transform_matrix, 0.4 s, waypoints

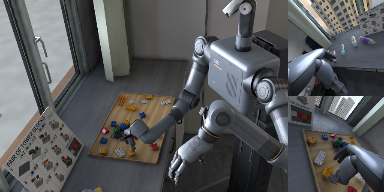R 520 -225 66, 1 0 -100, -4 -100 0, 49, tips 17 14 123, 26 79 125, 6 79 125, -13 40 66. L 512 327 424, 0 0 -100, -100 0 0, 96, tips 17 13 122, 29 -106 123, 6 -107 125, -18 -107 121. Base. Camera 899 954 1240, -31 -76 -58, -91 42 -7
right matrix: 0.999 -0.041 0.015 0.520 -0.041 -0.999 0.000 -0.225 0.015 0.000 -1.000 0.066; gripper: 0.049; thumb: 0.017 0.014 0.123; index: 0.026 0.079 0.125; middle: 0.006 0.079 0.125; ring: -0.013 0.040 0.066
left matrix: 0.000 -1.000 -0.001 0.512 -1.000 0.000 -0.001 0.327 0.001 0.001 -1.000 0.424; gripper: 0.096; thumb: 0.017 0.013 0.122; index: 0.029 -0.106 0.123; middle: 0.006 -0.107 0.125; ring: -0.018 -0.107 0.121
base: 0.000 0.000 0.000

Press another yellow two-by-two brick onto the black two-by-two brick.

right matrix: 0.996 -0.085 0.010 0.522 -0.085 -0.996 0.006 -0.215 0.010 -0.007 -1.000 0.055; index: 0.027 0.080 0.125
left matrix: 0.000 -1.000 -0.001 0.511 -1.000 0.000 -0.001 0.326 0.001 0.001 -1.000 0.424
